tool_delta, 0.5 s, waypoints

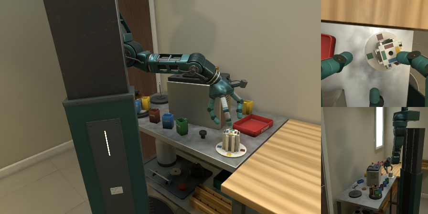R 226 364 754, 20 94 -27, -94 11 -33, 79, tips 0 -48 152, 42 24 153, -41 24 153. Base. Camera 470, -3 36 93, 100 9 0

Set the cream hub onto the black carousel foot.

R544514495502507556499t500500500i500500500m499500500 B500500500
